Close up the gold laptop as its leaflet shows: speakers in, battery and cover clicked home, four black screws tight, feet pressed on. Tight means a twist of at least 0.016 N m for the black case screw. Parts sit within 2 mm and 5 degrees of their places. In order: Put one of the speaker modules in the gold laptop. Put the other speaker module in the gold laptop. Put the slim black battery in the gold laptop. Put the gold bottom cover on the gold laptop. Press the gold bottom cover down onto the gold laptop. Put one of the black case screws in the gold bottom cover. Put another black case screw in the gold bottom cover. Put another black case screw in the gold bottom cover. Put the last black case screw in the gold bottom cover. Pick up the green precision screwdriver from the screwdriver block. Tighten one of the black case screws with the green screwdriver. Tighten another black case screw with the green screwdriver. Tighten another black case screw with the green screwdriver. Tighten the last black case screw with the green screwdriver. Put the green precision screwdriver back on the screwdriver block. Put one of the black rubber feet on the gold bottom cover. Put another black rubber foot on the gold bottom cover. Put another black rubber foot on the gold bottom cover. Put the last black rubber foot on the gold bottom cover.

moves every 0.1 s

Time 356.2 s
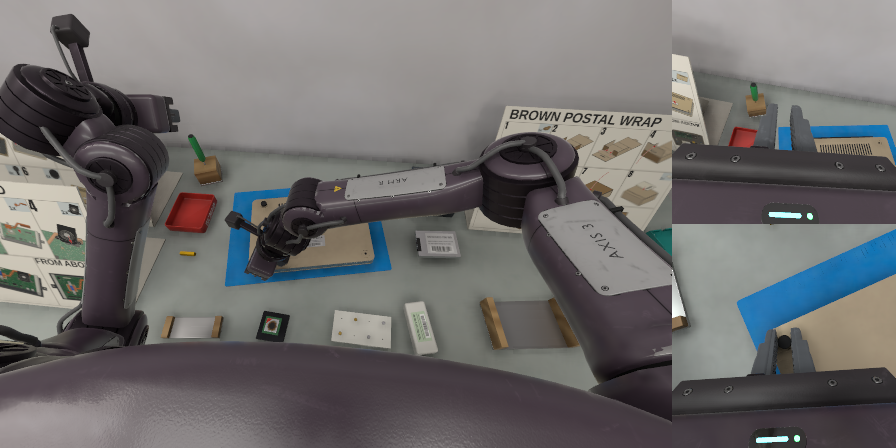C558 R450652320450585513524499597015e554565307 L427579356500562578600500500014e412612270

hold
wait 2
R502509499
R502505499
R501502499
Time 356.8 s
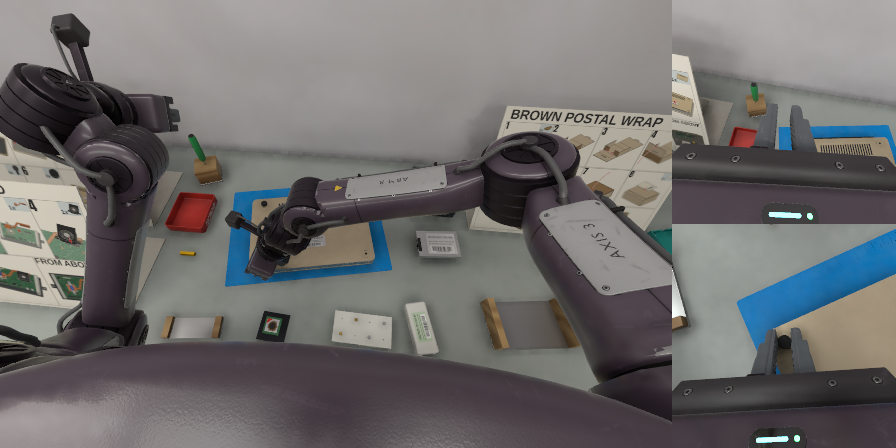C558 R450652320450586513524500597015e555565307 L427579356500562578600500500014e412612270

R501499499
R501498498
hold
hold
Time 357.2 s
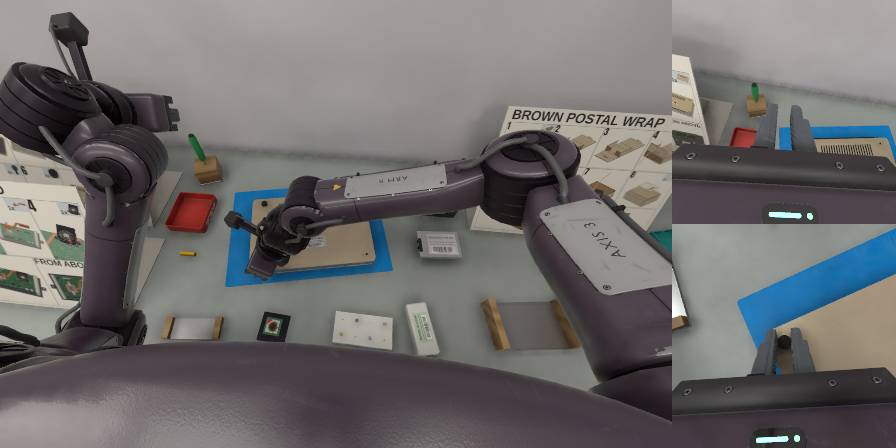C558 R451652319451586512524500597015e555564306 L427579355500562578600500500014e412612269

hold
hold
R501493499
R501488499
R501492499
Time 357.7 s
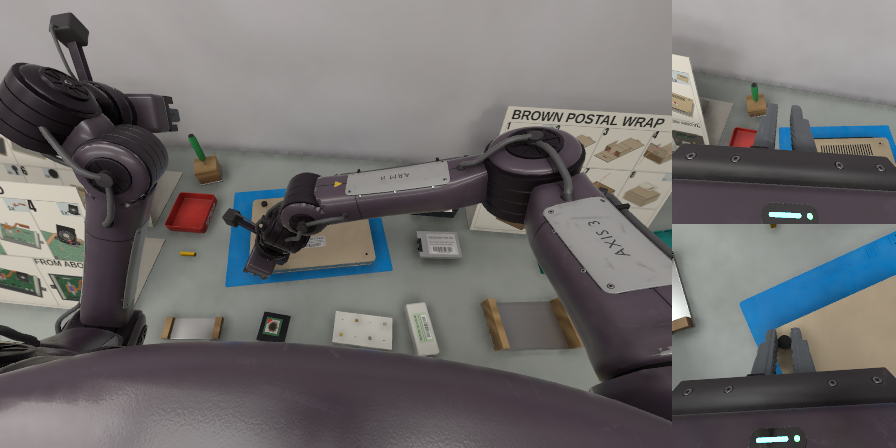C558 R451649319451586512524500597015e555563306 L427579355500562578600500500014e412612269

hold
R501499500
hold
R501499499
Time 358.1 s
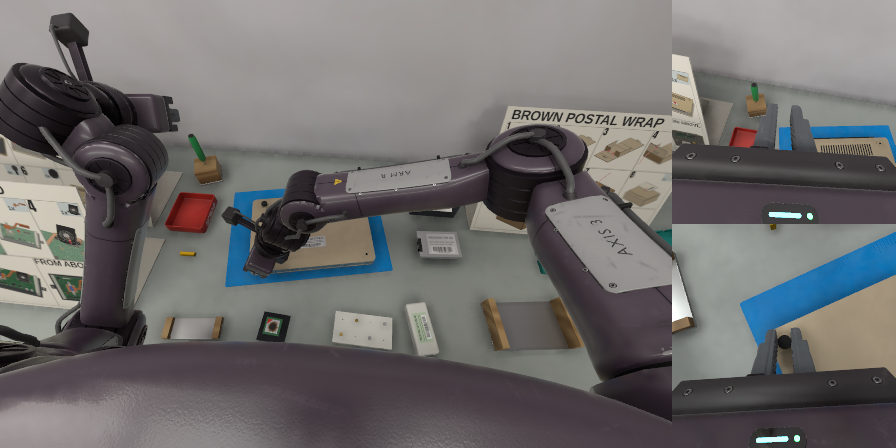C558 R451649319451586512524500597015e555563307 L427579355500562578600500500014e412612269

hold
R505496498
R512490496
R513489496
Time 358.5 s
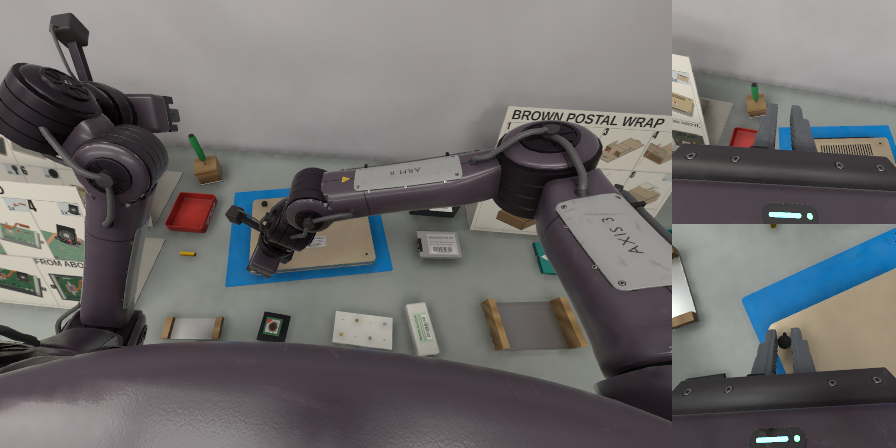C558 R454646318451586512524500597015e558561307 L427579355500562578600500500014e412612269

R507494497e505493501
hold
R500499499
hold
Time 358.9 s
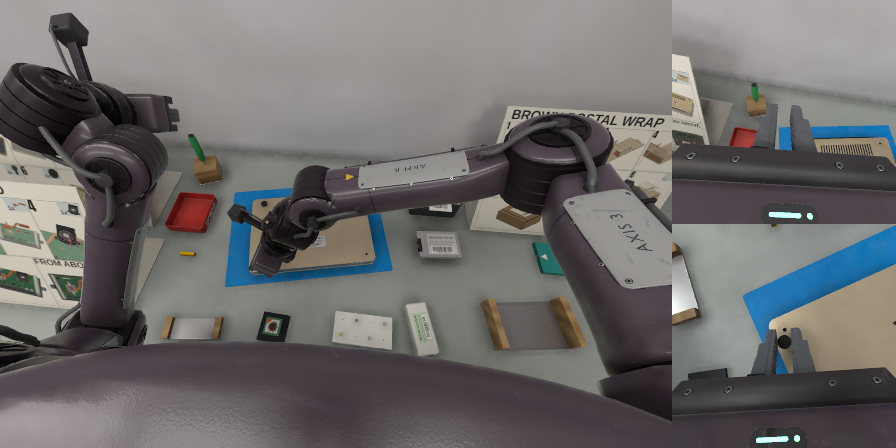C558 R455645318451586512524500597015e559559307 L427579355500562578600500500014e412612269

R499502499
R495508500
R492512501
R491512502
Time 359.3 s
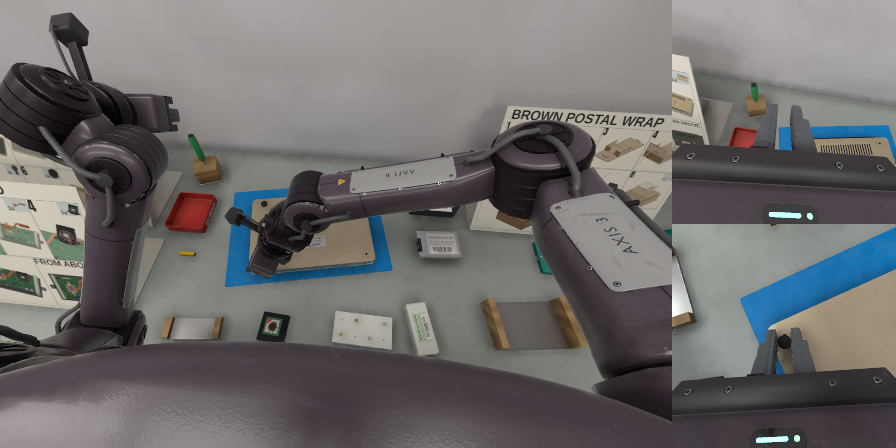C558 R452649319451586512524500597015e556561307 L427579355500562578600500500014e412612269

R494508501
R498503500
hold
hold
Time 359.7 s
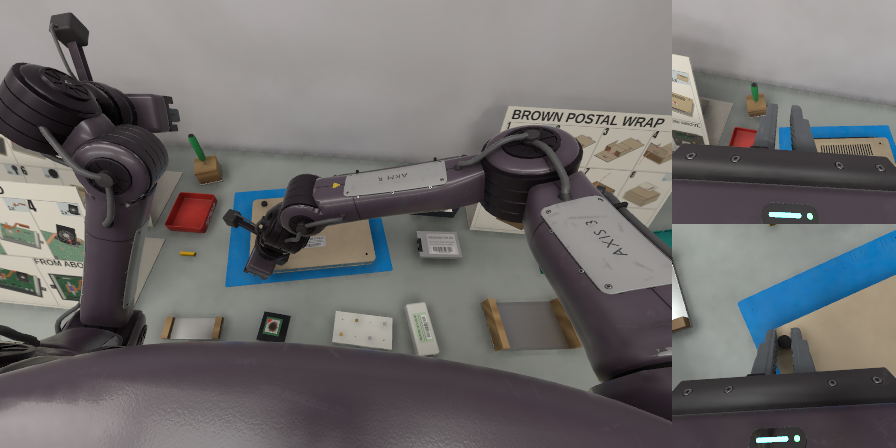C558 R451651319451586512524500597015e554563306 L427579355500562578600500500014e412612269

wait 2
R501500499
R501502499
R501504499
R501505498
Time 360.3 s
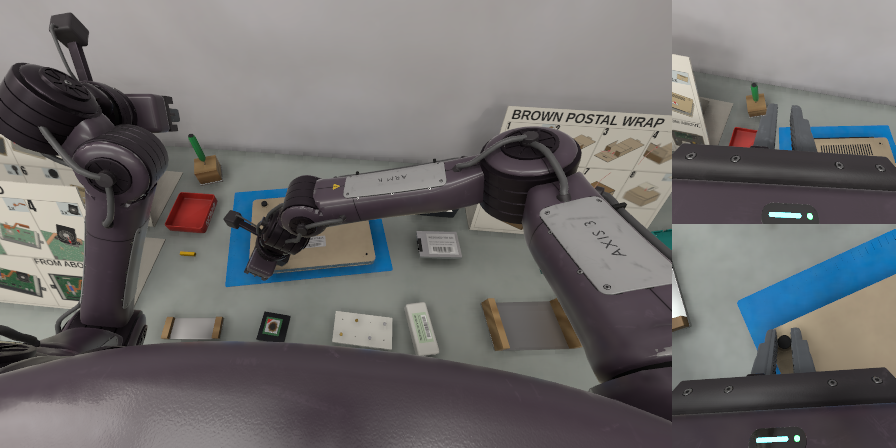C558 R451652319451586512524500597015e554564306 L427579355500562578600500500014e412612269

R501506499
R501508499
hold
hold
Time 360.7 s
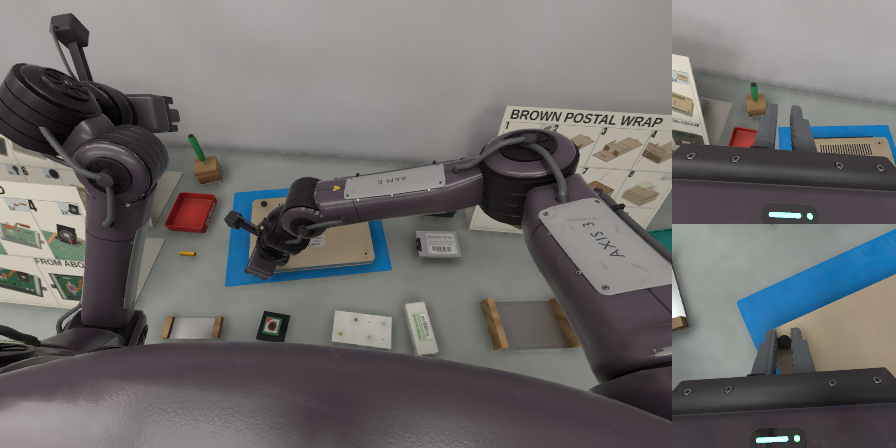C558 R450652320450586513524500597015e554564307 L427579356500562578600500500014e412612270

hold
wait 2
R501503499
R501499499
R501498499
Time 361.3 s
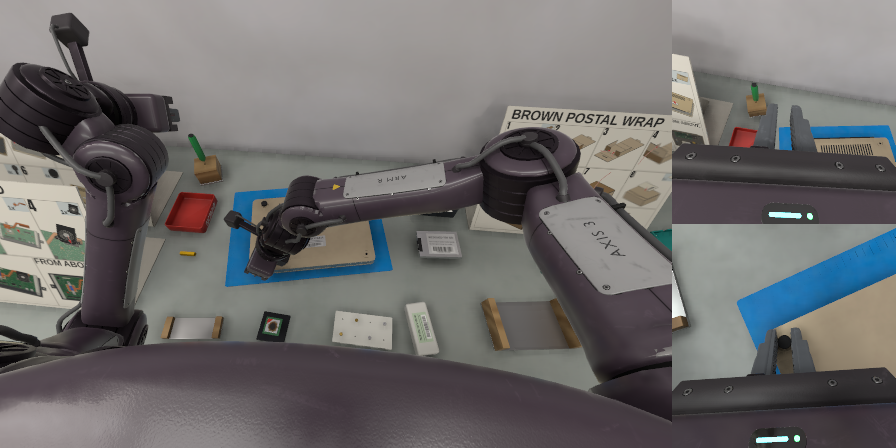C558 R451652319451586512524500597015e554564306 L427579356500562578600500500014e412612269

hold
hold
hold
hold
hold
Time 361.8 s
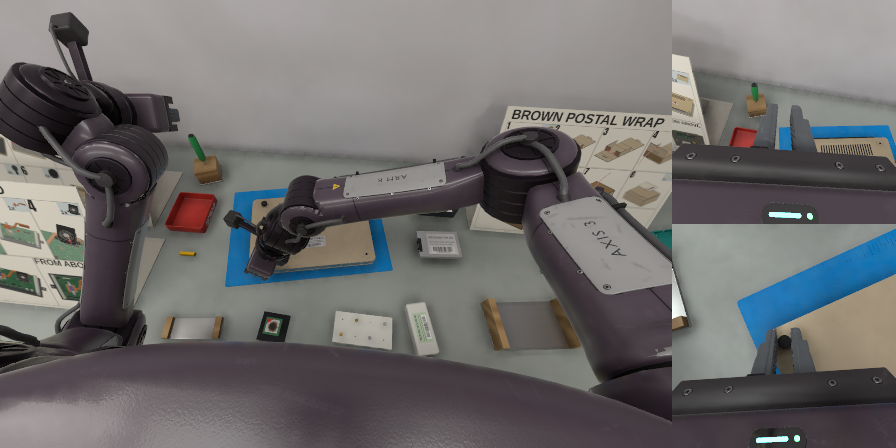C558 R451652319451586512524500597015e554563306 L427579355500562578600500500014e412612269

R501495499
R501492499
R501494499
hold
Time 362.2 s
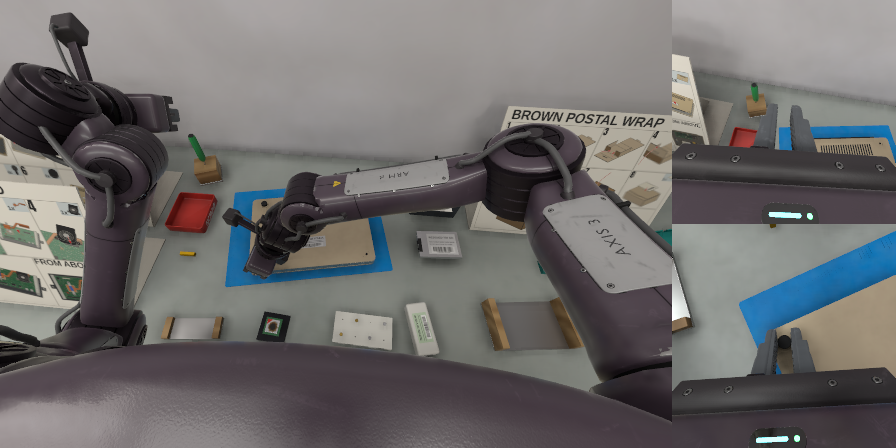C558 R451650319451586512524500597015e555562307 L427579355500562578600500500014e412612269

R500502499
R500506499
R501508498
R501507499
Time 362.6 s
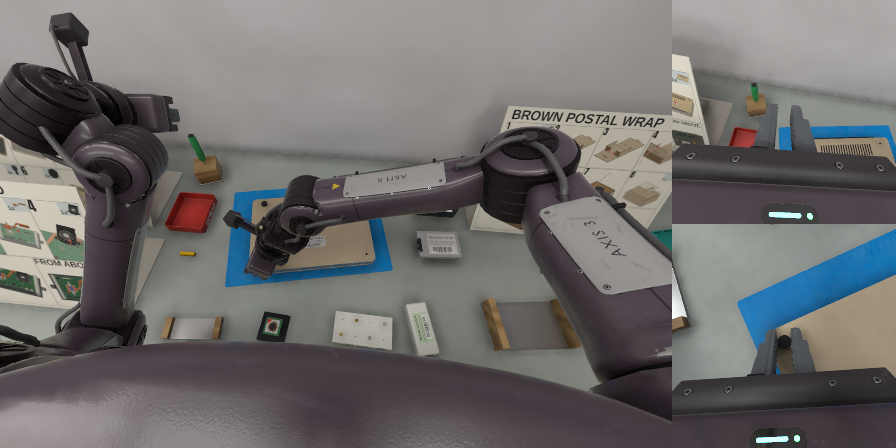C558 R451652319451586512524500597015e554564306 L427579355500562578600500500014e412612269

R501506499
R501509499
hold
hold
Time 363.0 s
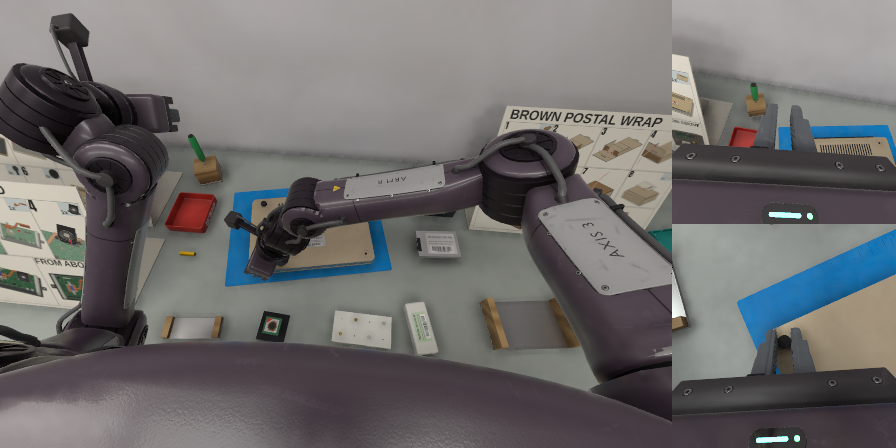C558 R450652320450586513524500597015e554564307 L427579356500562578600500500014e412612270

hold
hold
R501504499
R501499499
R501498499
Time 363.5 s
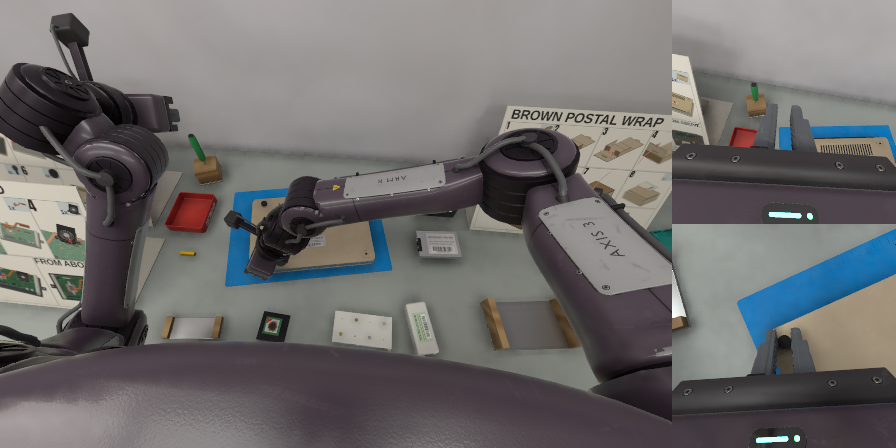C558 R450652319451586512524500597015e554564307 L427579356500562578600500500014e412612270

hold
hold
hold
hold
